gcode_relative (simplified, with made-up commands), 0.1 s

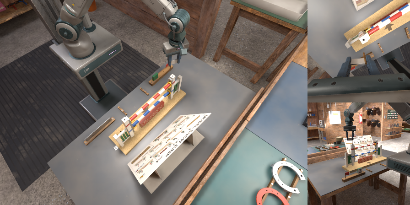R 590 241 1069, -1 0 -100, -45 -89 1, 38. Base. Camera 933 -243 1686, -36 34 -87, 73 69 -3

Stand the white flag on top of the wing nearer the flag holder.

G91 G1 X3.7 Y-2.9 Z4.6 A0.1 B-0.2 C4.1 S27.7
